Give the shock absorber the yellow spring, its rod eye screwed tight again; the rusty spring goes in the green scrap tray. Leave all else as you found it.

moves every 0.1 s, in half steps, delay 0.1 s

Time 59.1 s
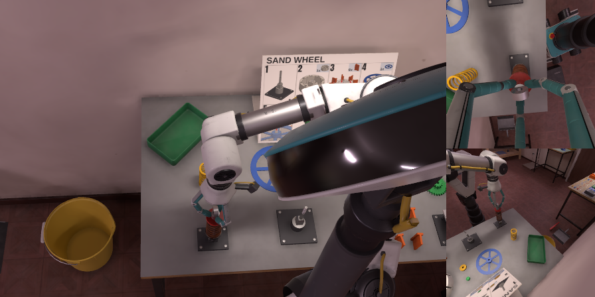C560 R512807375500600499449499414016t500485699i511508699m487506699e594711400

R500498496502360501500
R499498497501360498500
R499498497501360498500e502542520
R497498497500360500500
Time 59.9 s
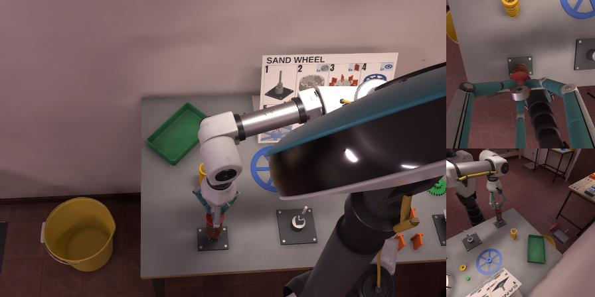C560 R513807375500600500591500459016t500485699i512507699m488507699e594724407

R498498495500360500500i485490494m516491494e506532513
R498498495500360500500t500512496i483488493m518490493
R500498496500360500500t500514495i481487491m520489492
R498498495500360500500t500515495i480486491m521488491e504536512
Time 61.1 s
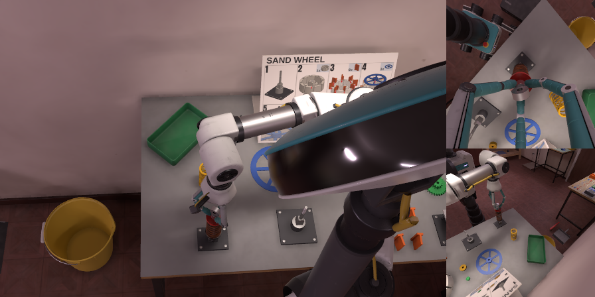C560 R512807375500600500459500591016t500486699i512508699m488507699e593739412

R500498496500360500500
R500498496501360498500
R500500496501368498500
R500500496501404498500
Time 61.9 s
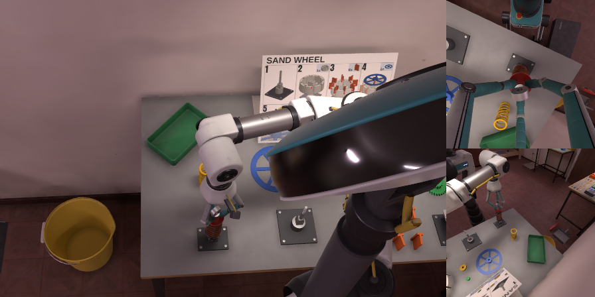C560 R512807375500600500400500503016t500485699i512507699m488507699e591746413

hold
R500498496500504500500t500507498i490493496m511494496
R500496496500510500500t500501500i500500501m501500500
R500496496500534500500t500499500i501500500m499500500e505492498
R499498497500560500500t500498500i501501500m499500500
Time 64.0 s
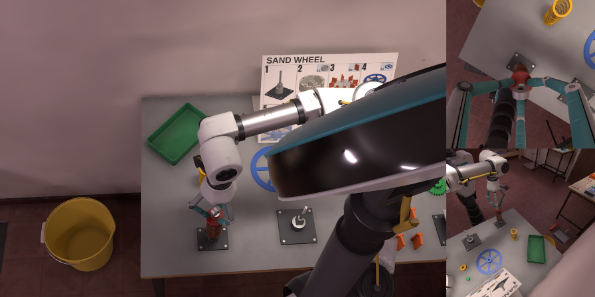C560 R512807375500600500600500504027t500480699i517510699m483510700e594728408

R499498497500646500500
R499498497501644498500e506464485
R499498497501644498500
R499498497501646498500
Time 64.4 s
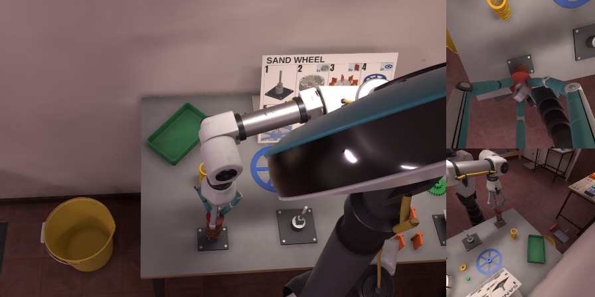C560 R513807375500600500570500429027t500480699i517510699m483510700e595722406

R499498497500646500500e504462480
R499498497500646500500
R500498496500646500500
R500498496500646500500e502458475
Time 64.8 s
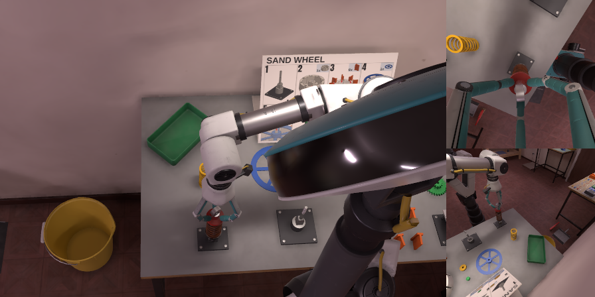C560 R513807375500600500505500400027t500480699i517510699m483510700e594715403

R499498497500646500500
R499498497500638500500
R499498497500598500500
R499498497500554500500
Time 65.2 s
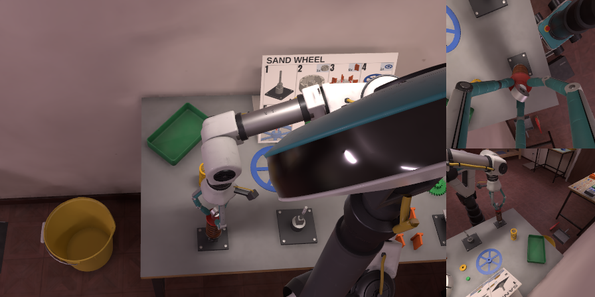C560 R512807375500600500424500435027t500480699i517510699m483510700e594708398

hold
hold
hold
hold
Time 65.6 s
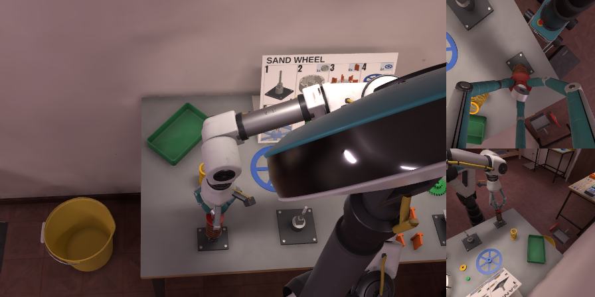C560 R513807375500600500415500448027t500480699i517510699m483510700e594706397

Rt500504500i497497500m504497500
hold
R499498497500496500500t500504500i497498500m504498500
R499498497500494500500t500504501i496498501m501500500
R499498497500484500500t500499500i496498500
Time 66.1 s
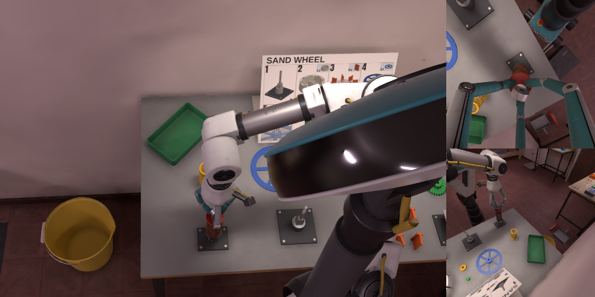C560 R513807375500600500415500447020t500484699i514508699m485508700e594706397

R499498497500470500500t500501499i499499499m503498499
R499498497500440500500t500507497i492495496m511494496e504518510
R499498497500412500500t500513496i486491494m517491494
R499498497502386501500
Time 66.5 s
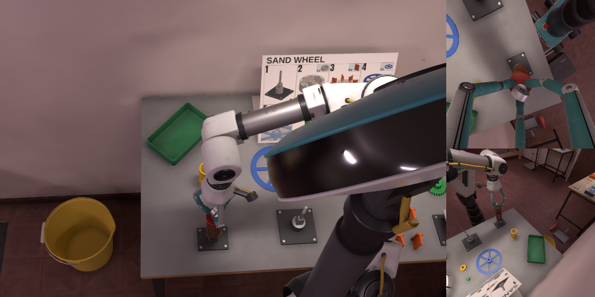C560 R512807375500600500425500434019t500484699i513508699m486507700e594708398

R500498496502372501500
R500498496502364501500m516493494
R499498497500360500500i486490494m517493494e506542522
R497498497500360500500t500512496
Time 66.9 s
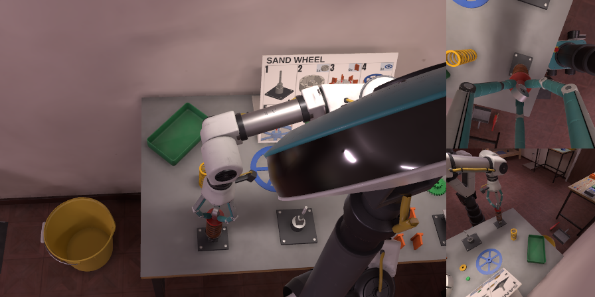C560 R513807375500600500493500400017t500485699i512508699m486506699e595714402

R497498497501360498500t500513496i486489494m519493493
R498498495502360501500i485488493
R498498495500360500500t500514495i484487492m520492492e503540519
R500498496500358500500t500515495i482487492m521491492
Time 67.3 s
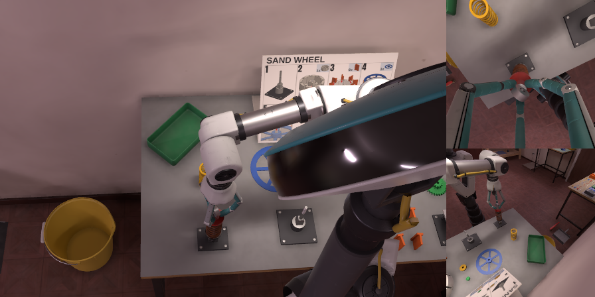C560 R513807375500600500567500426017t500485699i512507699m487507699e595721405

R499498497500358500500t500516494i481487491m521490491
R499498497500360500500e504534512
R500498496500360500500
R500498496502360501500
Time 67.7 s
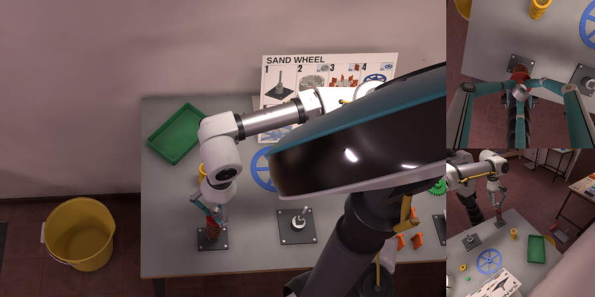C560 R513807375500600500600500498016t500485698i512507699m487507699e594727408

R500498496500360500500
R500498496500360500500e502536512
R500498496500360500500
R500498496500360500500e503528508
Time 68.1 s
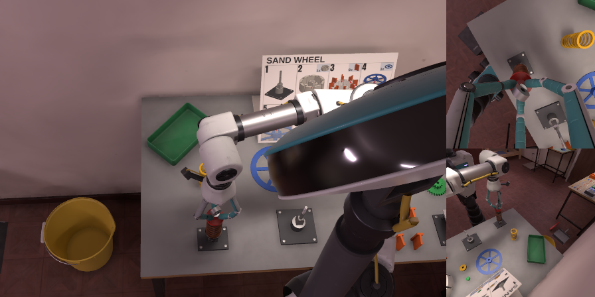C560 R512807375500600500571500570016t500486698i513507699m488507699e594732410

R500498496500358500500t500515495i480485491
R499498497500358500500
R499498497500360500500e503530508
R499498497500360500500
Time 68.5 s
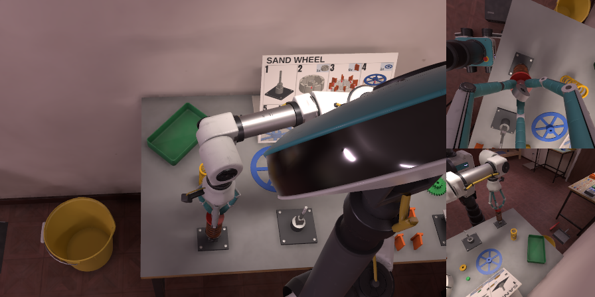C560 R512807375500600500498500600016t500486698i513507699m487507699e593737411

R499498497500360500500
R500498496500360500500e498530506
R500498496500360500500
R500500496500360500500e498524504
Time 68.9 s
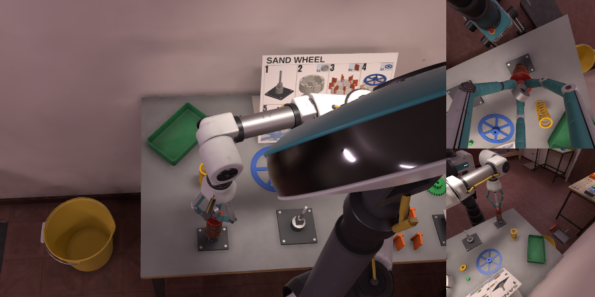C560 R513807375500600500427500568016t500486698i512507699m487507699e592742412

R499498497500366500500
R499498497500404500500
R499498497500446500500
hold
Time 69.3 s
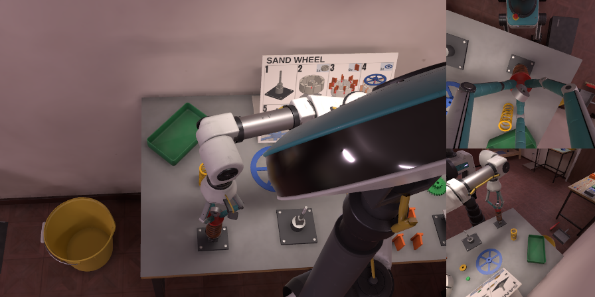C560 R512807375500600500400500507016t500486698i512507699m487507699e592745413

hold
hold
Rt500514495m522490491
R500498496501502498500t500507498i490492496m511495496
R499498497501506498500t500500501i500500501m500500501
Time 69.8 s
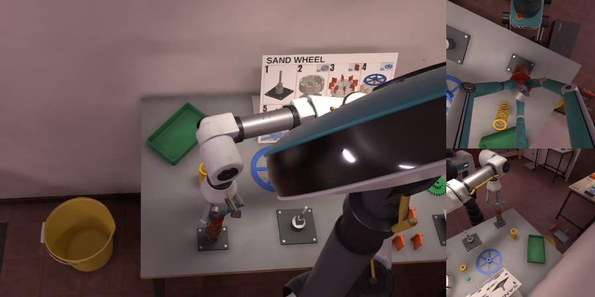C560 R512807375500600500400500502016t500486698i512507699m487507699e592746413

R499498497500522500500t500499500i501500500m499500500
R499498497500546500500t500499500i501501500m499501500
R499498497500578500500t500498499i501501499m499501499e508486497
R499498497500608500500i501501499
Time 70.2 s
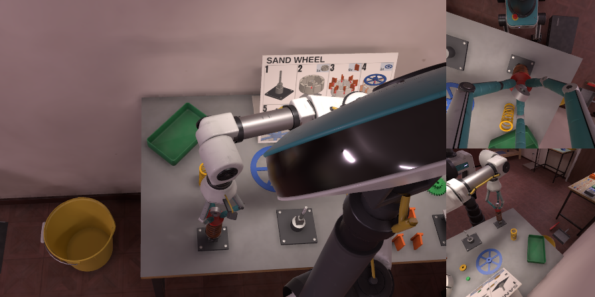C560 R513807375500600500402500518021t500484699i514509700m485509700e592745413

R497498497500628500500t500499500
R499498497500638500500i502501500m498501500e512476496
R499498497500642500500t500499501
R499498497500644500500
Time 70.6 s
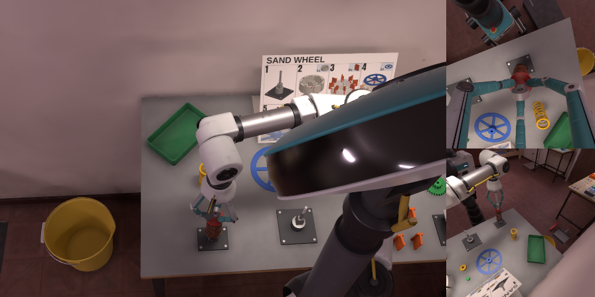C560 R512807375500600500438500578024t500482699i516510699m484509699e592742412

R500498496500644500500t500499500e512470492
R499498497500644500500t500499500
R499498497500644500500
R499498497500644500500
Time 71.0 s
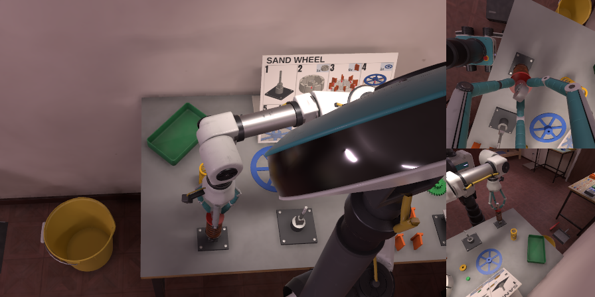C560 R512807375500600500515500599026t500481699i516510699m483510699e593737411

R499498497500644500500e508472490
R499498497500644500500
R500498496500644500500
R499498497500644500500e509470489
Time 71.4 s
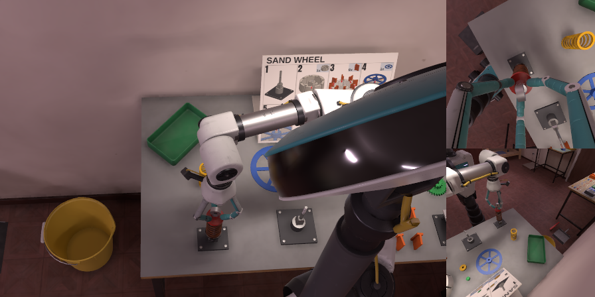C560 R512807375500600500583500556026t500480699i516510699m483510699e594732410

R499498497500644500500
R499498497501644498500
R499496497501644498500e506462485
R499498497500646500500
